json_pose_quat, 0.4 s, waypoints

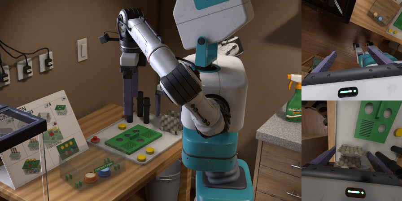R 208 -545 88, 0 0 -100, 86 -51 0, 128. L 300 220 500, 0 0 -100, 0 -100 0, 128. Base. Camera 135 1491 1063, 8 -91 -40, -100 -9 2
{"right": {"position": [0.208, -0.545, 0.088], "rotation": [0.000, 0.869, 0.495, 0.001], "gripper": 0.128}, "left": {"position": [0.300, 0.220, 0.500], "rotation": [0.000, 1.000, 0.000, 0.000], "gripper": 0.128}, "base": [0.000, 0.000, 0.000]}

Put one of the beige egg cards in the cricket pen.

{"right": {"position": [0.208, -0.545, 0.085], "rotation": [0.001, 0.869, 0.495, 0.001], "gripper": 0.107}}
